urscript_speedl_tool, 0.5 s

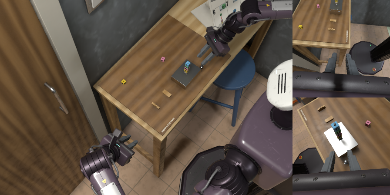R 214 1258 760, -54 80 -28, -37 7 93, 31. L -78 1190 378, 46 70 54, 76 0 -65, 22. Base. Camera 1361, -2 91 42, 100 2 0

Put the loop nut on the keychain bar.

speedl(in_tool([-0.085, 0.048, 0.002, 0.75, 0.13, -1.05]), a=5) # right
rq_move(184) # right
speedl(in_tool([0.000, -0.001, 0.000, 0.00, 0.00, 0.00]), a=5) # left
rq_move(203) # left
set_base([0.000, 0.000, 0.000])
